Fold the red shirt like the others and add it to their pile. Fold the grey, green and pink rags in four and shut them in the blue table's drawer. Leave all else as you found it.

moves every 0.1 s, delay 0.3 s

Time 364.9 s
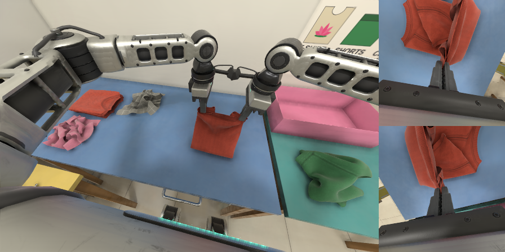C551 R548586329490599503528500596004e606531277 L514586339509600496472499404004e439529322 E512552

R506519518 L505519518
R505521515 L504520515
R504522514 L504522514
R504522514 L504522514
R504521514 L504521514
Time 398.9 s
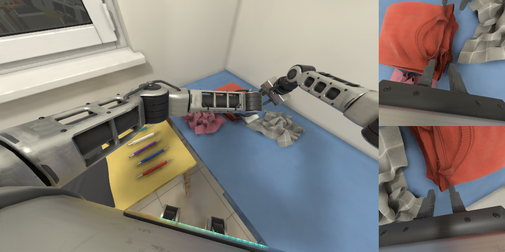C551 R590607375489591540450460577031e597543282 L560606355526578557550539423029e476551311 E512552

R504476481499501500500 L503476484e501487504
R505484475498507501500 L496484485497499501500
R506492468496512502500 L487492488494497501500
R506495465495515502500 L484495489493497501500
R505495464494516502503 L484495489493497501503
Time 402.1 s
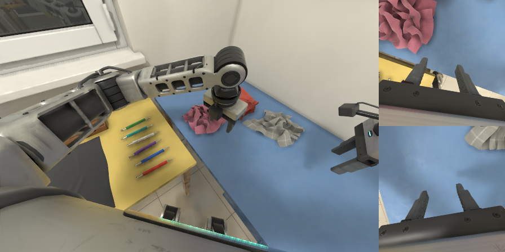C551 R603585286500600500560500580059e628527219 L527585321513598512568500427060e450548319 E512552

B500500485
B500500484
B500500485
B500500487
B500500490
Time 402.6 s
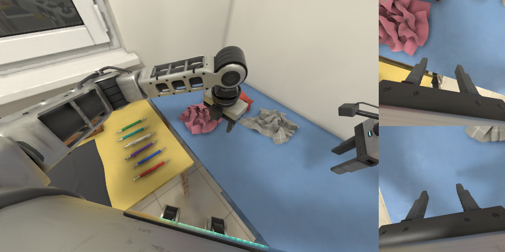C551 R603585286500600500560500580059e628527219 L527585321513598512568500427060e450548319 E512552

B500500493
B500500496
hold
hold
B500500499
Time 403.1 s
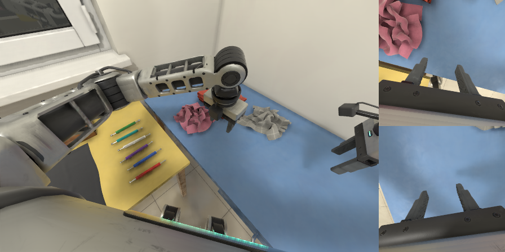C551 R603585286500600500560500580059e628527219 L527585321513598512568500427060e450548319 E512552

B500500498
B500500497
B500500497
B500500496
B500500496
B500500496
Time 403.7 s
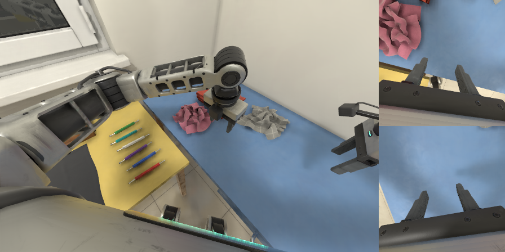C551 R603585286500600500560500580059e628527219 L527585321513598512568500427060e450548319 E512552

B500500495
B500500494
B500500494
B500500494
B500500493
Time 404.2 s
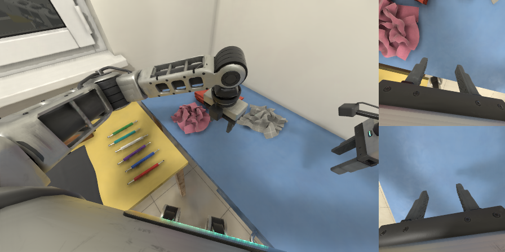C551 R603585286500600500560500580059e628527219 L527585321513598512568500427060e450548319 E512552

B500500492
B500500492
B500500492
B500500492
B499500492
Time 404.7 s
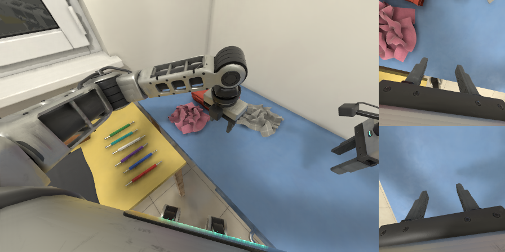C551 R603585286500600500560500580059e628527219 L527585321513598512568500427060e450548319 E512552

B500500506
B500499519
B500499520
hold
hold
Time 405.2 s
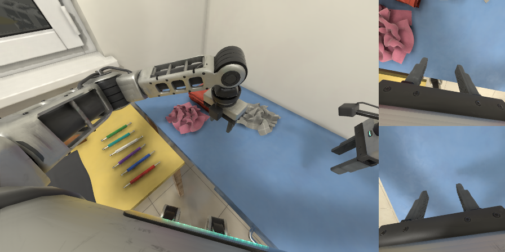C552 R604585286501600499560500580059e629527219 L527585320513598512568500427060e450548318 E512552

hold
hold
hold
hold
hold
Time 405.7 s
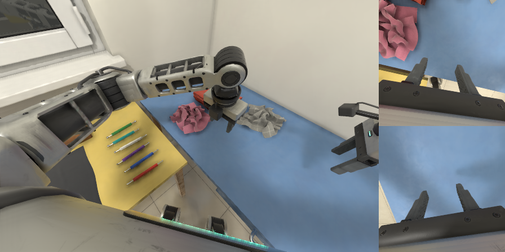C551 R603585286500600500560500580059e628527219 L527585321513598512568500427060e450548319 E512552

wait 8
B500500503
B500500507
B500500509
B500500507
R499501502500500500496 L501501501500499500496 B500500498
R496507514 L509507507503495498500
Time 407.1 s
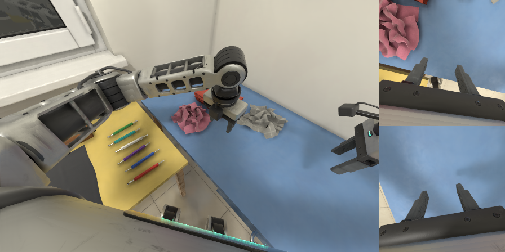C551 R603585286500600500560500580059e628527219 L527585321513598512568500427060e450548319 E512552

R493513526500500500493 L517513514505491497493
R490516533 L519516518506489496500
R489516535500500500496 L518515518506488496496
R490516534 L518515517506488496500
R490516534501500500496 L519515518506488495496
